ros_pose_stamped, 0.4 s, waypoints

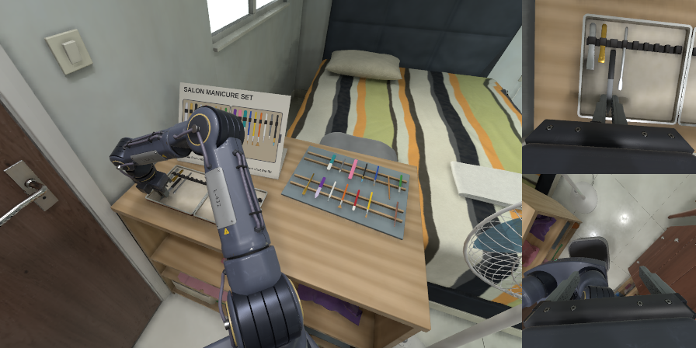R 240 -259 322, 0 0 -100, 0 -100 0, 110. L -92 719 25, 17 18 -97, 72 -70 0, 9. Base. Head 67 44. Camera 2 77 659, 28 66 -70, 92 -39 0
right_pose: {position: {x: 0.2397, y: -0.2588, z: 0.3223}, orientation: {x: 1.000, y: 0.000, z: 0.000, w: 0.000}}
right_gripper: {position: 0.1100}
left_pose: {position: {x: -0.0921, y: 0.7192, z: 0.0251}, orientation: {x: -0.913, y: -0.387, z: -0.116, w: 0.051}}
left_gripper: {position: 0.0090}
base: {forward: 0.0000, left: 0.0000, turn_left: 0.000}
head: {pan: 1.174, tilt: 0.773}

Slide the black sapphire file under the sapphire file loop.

right_pose: {position: {x: 0.2398, y: -0.2588, z: 0.3223}, orientation: {x: 1.000, y: 0.000, z: -0.001, w: 0.000}}
left_pose: {position: {x: -0.0851, y: 0.7264, z: 0.0243}, orientation: {x: -0.912, y: -0.390, z: -0.116, w: 0.051}}
left_gripper: {position: 0.0000}
